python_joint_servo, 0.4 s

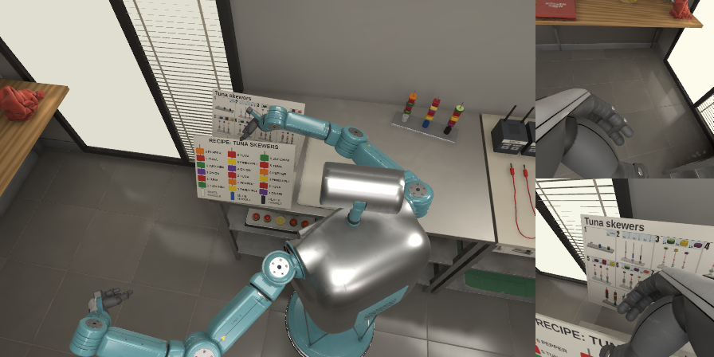R joints 87 -2 -62 61 49 -77 115, 632 99 284, 15 73 -67, 73 -54 -43, 44, tips 15 18 124, 21 76 125, 5 77 125. L joints 110 115 -68 70 102 -96 36, 218 684 340, 37 -64 -67, -52 -74 42, 36, tips 15 -21 125, 21 -72 126, 4 -72 125. Torso joints 353. Base. Camera -263 360 1433, 49 -19 -85, -44 -89 -6
right.servo_j([1.526, -0.040, -1.088, 1.067, 0.850, -1.352, 2.015])
right.gripper.move(0.044)
right.move_thumb(0.015, 0.018, 0.124)
right.move_index(0.021, 0.076, 0.125)
right.move_middle(0.005, 0.077, 0.125)
left.servo_j([1.914, 2.014, -1.192, 1.226, 1.776, -1.682, 0.628])
left.gripper.move(0.036)
left.move_thumb(0.015, -0.021, 0.125)
left.move_index(0.021, -0.072, 0.126)
left.move_middle(0.004, -0.072, 0.125)
torso.move(0.353)
base.move(0.000, 0.000, 0.000)

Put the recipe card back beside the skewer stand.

right.servo_j([1.466, -0.024, -1.148, 1.149, 0.819, -1.327, 2.096])
left.servo_j([1.915, 2.016, -1.195, 1.228, 1.777, -1.680, 0.628])
left.move_thumb(0.015, -0.022, 0.125)
left.move_index(0.021, -0.073, 0.126)
left.move_middle(0.005, -0.073, 0.125)
